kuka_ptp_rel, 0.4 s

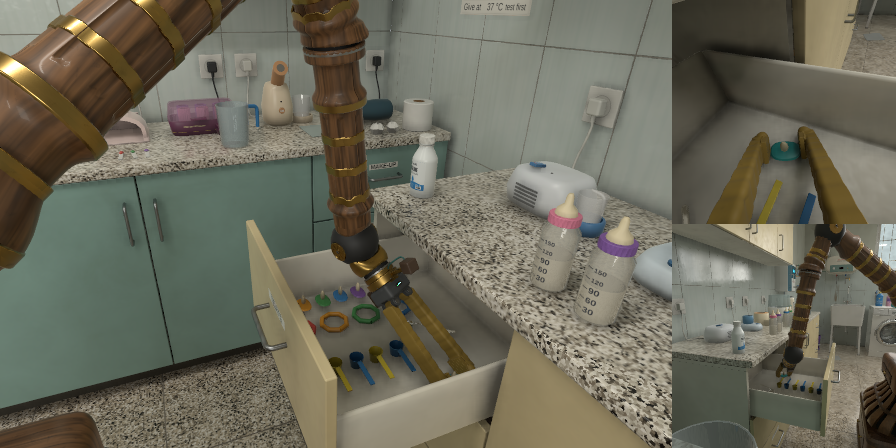R joints -29 52 117 99 -50 165, 778 148 26, 37 -66 -66, -87 -50 1, 46. Camera 339 -324 647, 34 83 -45, 93 -38 1

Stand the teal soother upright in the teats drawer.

PTP_REL {A1 -0.05, A2 -0.04, A3 0.28, A4 -0.61, A5 0.04, A6 0.95}
GRIP(61.5)
